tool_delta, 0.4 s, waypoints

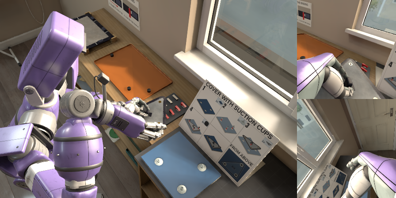R -10 628 461, 45 59 67, 68 25 -69, 96, tips 15 -12 123, 21 106 124, 4 106 125, -13 107 122. L -24 1100 823, 72 67 -16, -22 0 -98, 11, tips 15 -28 125, 15 -65 126, 6 -43 71, -10 -40 63. Base. Camera 1195, -1 77 64, 100 1 0

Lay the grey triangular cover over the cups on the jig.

R500500500 L564624570470500527489t500497499i500503499m500500500r500500500 B500500500
